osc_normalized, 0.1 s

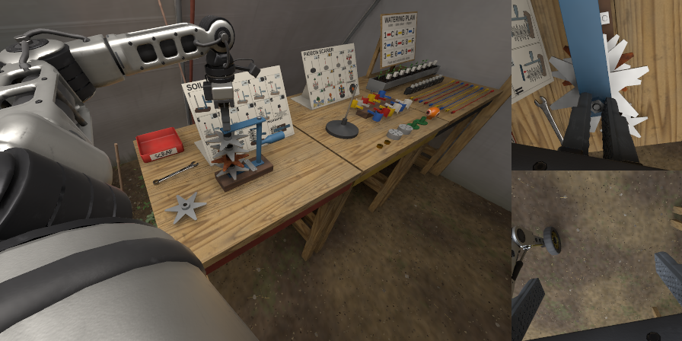R 160 -553 1091, 0 0 -100, 0 -100 0, 110. L 405 447 1023, 0 0 -100, -61 -79 0, 12. Base. Head 43 43. Camera 101 56 1298, 54 50 -68, 68 -74 0

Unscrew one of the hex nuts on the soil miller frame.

[0.000, 0.000, 0.000, 0.000, 0.000, 0.000, -1.00, 0.001, 0.000, 0.000, 0.006, 0.012, 0.347, 1.00, 0.000, 0.000, 0.000, 0.000, 0.000]
